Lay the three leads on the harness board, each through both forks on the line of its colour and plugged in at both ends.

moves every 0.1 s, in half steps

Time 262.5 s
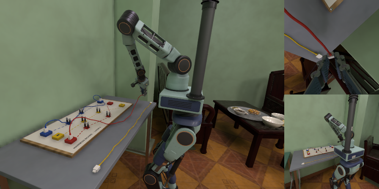C516 R509587553513581558431465563017e483468454

R499458515474524551500e612358632
R499460515472524549500e641372634
R501458514472522549500e662392619
R501454512474520551500e660422589
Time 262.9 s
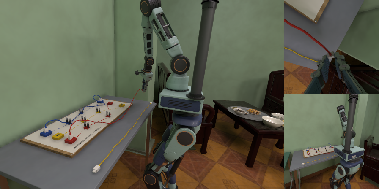C516 R509578557489591540458459581017e511441481

R504450507476522552500e641446556
R505448505480524549500e608466526
R505450505481528543500
R501454504482532532500
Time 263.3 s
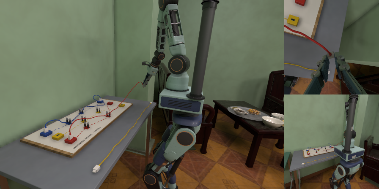C516 R510567558464588532489462592017e536432488

R497460507484534522500
R493466508487534515500
R492474510490534510500
R488480511493536506500
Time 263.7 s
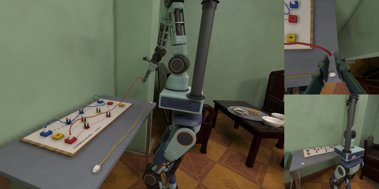C516 R509560560463587534517470594017e543430484

R486482513494536509500
R483482514493536516500
R475484516492534528500
R461486517490534539500
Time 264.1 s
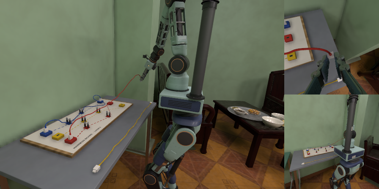C516 R504557563460583539545481587017e544429482

R452492516489528537500
R448496515492522530500
R448500505494516522500
R451502492495508515500
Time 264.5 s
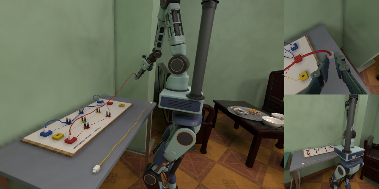C516 R493556565449576541560497580017e538431486

R460504474495500507500
R468506458496492501500
R473508449495488497500
R474516446493486495500
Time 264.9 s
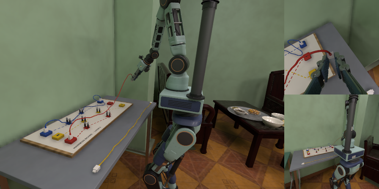C516 R486558556447577535555500583017e538431484

R475528448492484493500
R474540446494482493500
R475550448494482493500e446516507
R473554451494482493500
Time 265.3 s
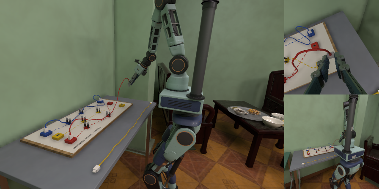C516 R480567544447581525544501590017e531433485

R464554455495484495500
R455550463499488496500
R441546472502492500500
R430540486502496502500
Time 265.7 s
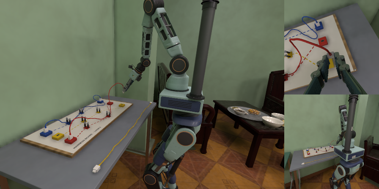C516 R469578537447583520537501593017e516439486

R424532498502496502500
R421530503502496502500
R419530503e439540493
R423530504502498502500e445540491
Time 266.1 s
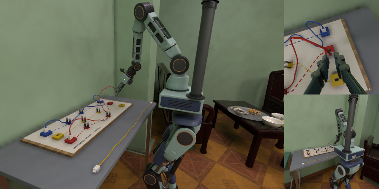C516 R452585537446582520535500594017e503448486

R445522501502498502500
R478508501
hold
hold
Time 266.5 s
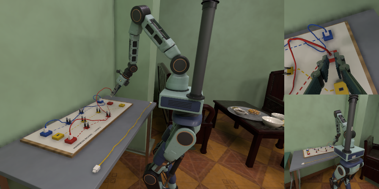C516 R447587537446582520534500594017e498451485

hold
hold
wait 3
R484518501500498500500
R470536502500496500500
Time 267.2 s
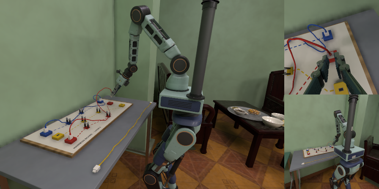C516 R446588537446582520534500594017e497453485

R476540501
R492528500500498500500
R502514500
hold
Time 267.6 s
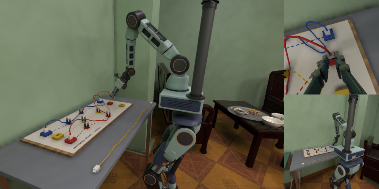C516 R443595537445582519532500595017e491458487

hold
hold
R500512502498500500500
R501522504496500501500
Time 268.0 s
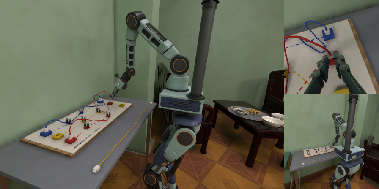C516 R443596537445582518532500595017e491459487

R501520504496500501500
R500510502
R500508500
R500510500
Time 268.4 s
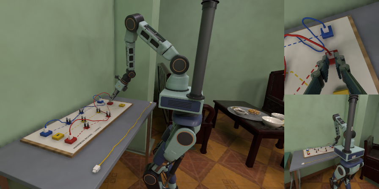C516 R443599538445582517532502595017e489462490

R500512500
R502516500
R502522500
R503528497
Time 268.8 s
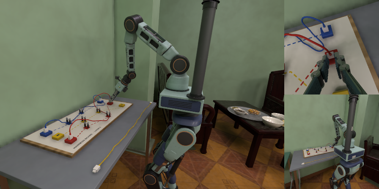C516 R443601538444581517532502595017e488464490

hold
R502524498
hold
hold
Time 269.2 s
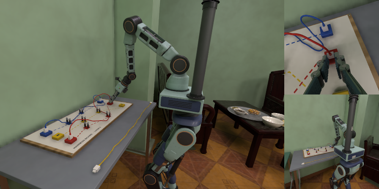C516 R443602538444581517532502595017e487465490

R502510498
R502504500e502498498
R500500500e503494497
R500496500e504492499
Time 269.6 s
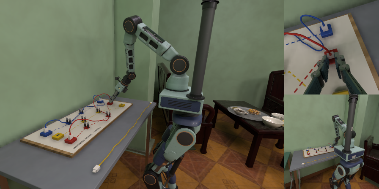C516 R443602538445582517532502595017e487464489

Re504494501
hold
hold
hold
R500500500
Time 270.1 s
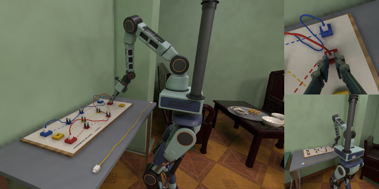C516 R443602538445582517532502595017e487464489

hold
hold
hold
R500500500500500500511
hold
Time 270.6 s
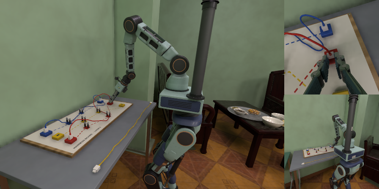C516 R443602538445582517532502595018e487464489

hold
hold
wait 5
R500500498
hold
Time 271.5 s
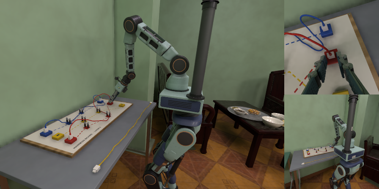C516 R443602538445582517532502595028e487464489

hold
hold
R513480495500500500504
R527458490
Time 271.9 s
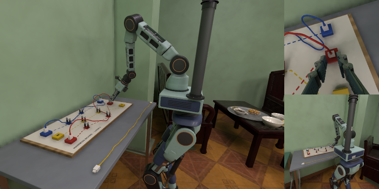C516 R445599537445582517532502595030e489462489

R535436484498502500500
R538424476496508499500
R526416458489522496500
R509414439485534495500
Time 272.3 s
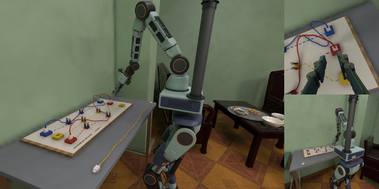C516 R451582530448584519543506590032e504446484

R494432424483542496500
R481456412481546496500
R473478403480548494500
R469488402478548494500
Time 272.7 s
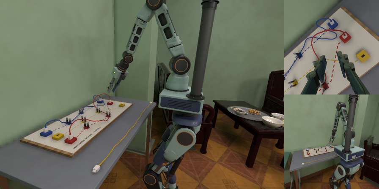C516 R447573511459588523571515569032e518437473

R469494400478546494500
R469494402481546496500e494504460
R471494400481546496500e490508463
R469494400479548496500
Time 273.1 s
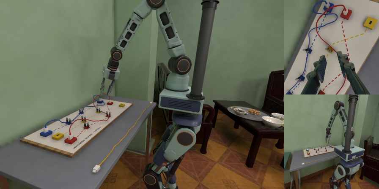C516 R441571488471593522591520536032e517437464

R469494402478546494500
R469496402480546494500
R468496398481548496500
R470498396479546496500
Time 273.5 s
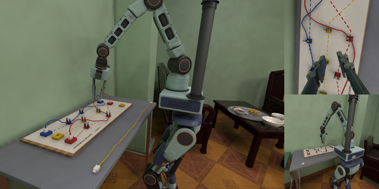C516 R434570466482597517598519499032e512441456

R469500392479546496500
R468506390481544496500
R471516382483542496500
R475524385483536497500
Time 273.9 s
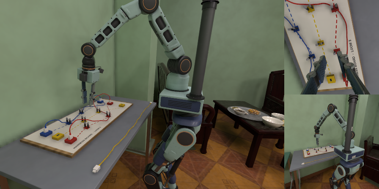C516 R428572441490599509593513465032e505447447

R480526398485530499500
R484524415490522500500
R489518437492516500500
R493512457494512499500
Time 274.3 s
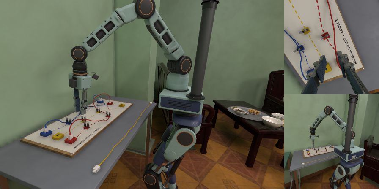C516 R426577424492600503586509450032e501454439

R495506477
hold
hold
R500500502
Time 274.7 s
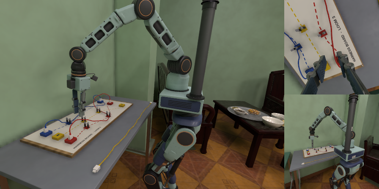C516 R425578423492600503585508449032e500456438

R500502502
R505514503500502500500
R511528504500506500500
R511538504
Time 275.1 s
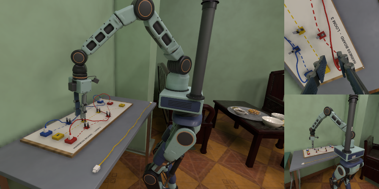C516 R427582423492600503584508446032e500456437

R507538503498504502500
R503534503
R500522502500500500500
R500510500
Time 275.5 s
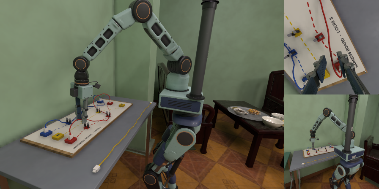C516 R427588424492600502583508446032e497459436

hold
hold
R500500500500500500468
hold
hold
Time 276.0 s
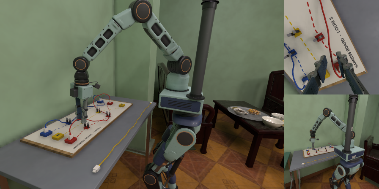C516 R427588424492600502583508446023e497459436

hold
hold
hold
R498502502500496500500
